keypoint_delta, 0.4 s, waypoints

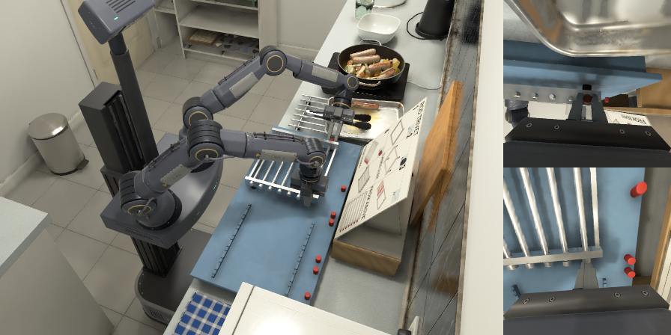R 135 1066 845, -1 100 -1, 93 0 -38, 0. L 255 1069 1143, -30 56 -77, 93 0 -37, 15. Base. Camera 1164, -3 73 69, 100 5 0

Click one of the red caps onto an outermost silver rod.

R500500503502499503502499503 L499501494483498504511498493 B500500500
